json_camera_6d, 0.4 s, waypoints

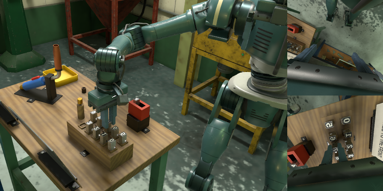R -106 81 846, -6 83 55, -70 35 -62, 17. L 314 -114 697, -6 84 54, 88 30 -37, 110. Base. Camera 630, 6 -84 -54
{"right": {"position": [-0.106, 0.081, 0.846], "rotation": [0.709, 0.423, -0.564, -0.703, 0.355, -0.617], "gripper": 0.017}, "left": {"position": [0.314, -0.114, 0.697], "rotation": [0.475, -0.452, 0.755, 0.878, 0.305, -0.370], "gripper": 0.110}, "base": [0.000, 0.000, 0.000]}

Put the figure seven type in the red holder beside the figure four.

{"right": {"position": [-0.091, 0.030, 0.828], "rotation": [0.709, 0.419, -0.567, -0.703, 0.357, -0.615], "gripper": 0.000}, "left": {"position": [0.314, -0.114, 0.697], "rotation": [0.475, -0.452, 0.755, 0.878, 0.305, -0.370], "gripper": 0.110}, "base": [0.000, 0.000, 0.000]}
